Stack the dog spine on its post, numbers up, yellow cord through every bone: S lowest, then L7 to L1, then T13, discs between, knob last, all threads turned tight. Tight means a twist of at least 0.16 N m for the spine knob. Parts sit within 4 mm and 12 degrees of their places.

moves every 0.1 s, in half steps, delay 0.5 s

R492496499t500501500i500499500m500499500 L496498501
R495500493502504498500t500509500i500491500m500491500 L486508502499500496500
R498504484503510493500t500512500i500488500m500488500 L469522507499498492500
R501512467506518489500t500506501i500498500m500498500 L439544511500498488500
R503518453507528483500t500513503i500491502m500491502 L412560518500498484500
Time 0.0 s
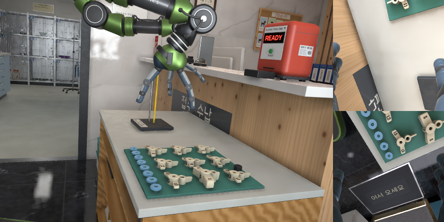C512 R501531432500600500600500495126t500425646i512574647m488574647e437445429 L523530528548588498412548505126t500575645i512426647m488426647e425467534

R503520443509534480500t500501500i500499500m500499500 L388572519500498484500
R503522437511538478500t500513501i500488501m500488501 L377576519500498488500
R502520435513540478500t500522500i500482501m500482501 L371574518499496492500
R502518433513540478500t500498499i500501499m500501499 L371574516
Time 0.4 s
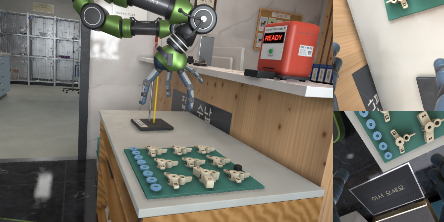C512 R502532431501600501600499492112t500434646i512564647m488564647e437445428 L521532529550587497413550504126t500575645i512426647m488426647e422469534

R500514431513540480500t500490497 L369572516
R496510432513540480500 L369572514500498502500
R492508432513542480500t500493498 L368568512501498504500
R488504433511542480500i500502499m500502499 L366568510501498506500
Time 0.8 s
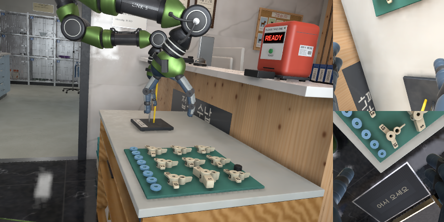C512 R503535423511599504597491476103t500440647i512560648m488560648e430455422 L506542532556583498417556503126t500575645i512426647m488426647e403482535

R484500432511542480500 L366564510501498508500
R482496434513540480500 L366564508502498510500
R478494435513540480500 L366562508500498510500
R476490437513540480500 L363560507500498512500
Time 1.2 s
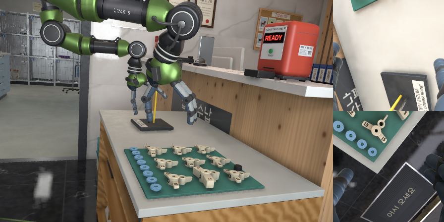C512 R504538411525597508586482452104t500439645i512560647m488560647e423463415 L483555534557582499418557502126t500575645i512426647m488426647e382490536

R472486437513540480500 L363558507500498512500
R468482438515540479500 L363556507500498514500
R462478439515540479500 L361554505500498514500
R459474442515540479500 L361552505500498516500
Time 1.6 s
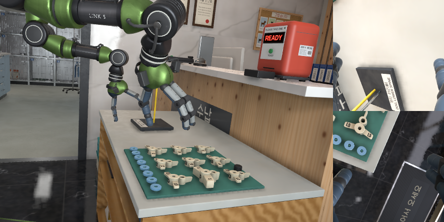C512 R502538400537593507570478433106t500438645i512561647m488561647e413470410 L462566536553585500415553501126t500575645i512426647m488426647e364492537

R455470444515540479500 L359548503500498516500
R453466446515540479500 L359546503500498516500
R450462449517540479500 L357544504499498518500
R446458452517538479500 L357540504499500518500
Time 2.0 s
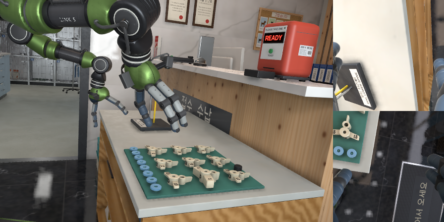C512 R499536390548588505551477417107t500438645i512561647m488561647e403477407 L440575537547588500412547500126t500575645i512426647m488426647e349491537

R442454454517538479500 L357538502499500518500
R441452458517536479500 L357534502501500518500
R446454466515534479500 L370530500500498516500
R453458473513528482500 L391522500500498514500
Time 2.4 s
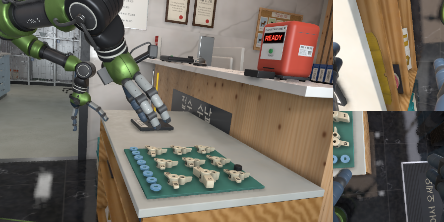C512 R492531380558582500529480406107t500438645i512561647m488561647e391483407 L418583537539592501408539499126t500575645i512426647m488426647e336488537

R467470483508518489500 L425514499500498510500
R480482491505510493500 L458508500
hold
hold
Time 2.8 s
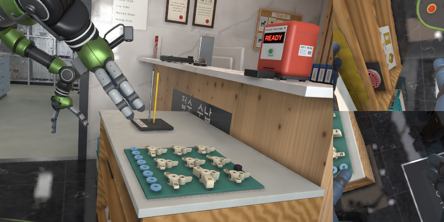C512 R483524373566575495506488401107t500438645i512561647m488561647e380487409 L395589537530595500405530499126t500575645i512426647m488426647e324484536

hold
hold
hold
hold
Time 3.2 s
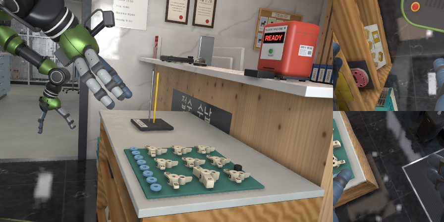C512 R478520370570571492496492400107t500438645i512561647m488561647e373489412 L383592537525597501403525498126t500575645i512426647m488426647e318481536

R496496503
hold
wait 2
B501500501
B504500510
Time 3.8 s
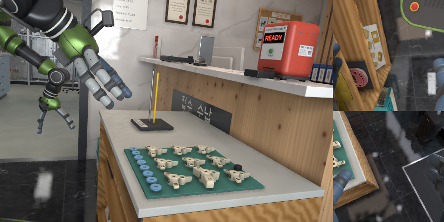C512 R478519370570571491495493400107t500438645i512561647m488561647e373489412 L383592537524597501403524498126t500575645i512426647m488426647e318481536

B509499525
B515498541
B520498554
B524499563
B526499569
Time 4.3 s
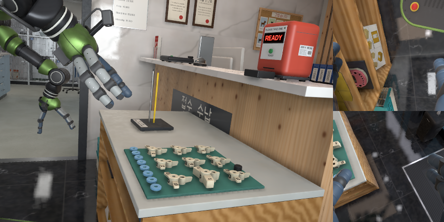C512 R478519370570571491495493400107t500438645i512561647m488561647e373489412 L383592537524597501403524498126t500575645i512426647m488426647e318481536

B526499571
B524499568
B522499560
B518498548
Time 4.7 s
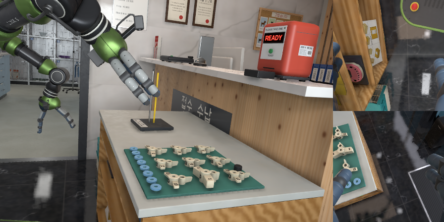C512 R495519385571570499506493400107t500438645i512561647m488561647e386489416 L382592541524597503404525487126t500575645i512426647m488426647e318481533

B512499533
B506499517
hold
hold
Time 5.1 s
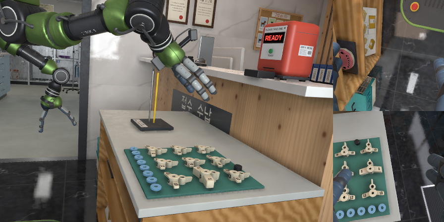C512 R523520418569571514526493404107t500438645i512561647m488561647e409489426 L381592548523597508408524468126t500575645i512426647m488426647e319481527

hold
hold
hold
hold
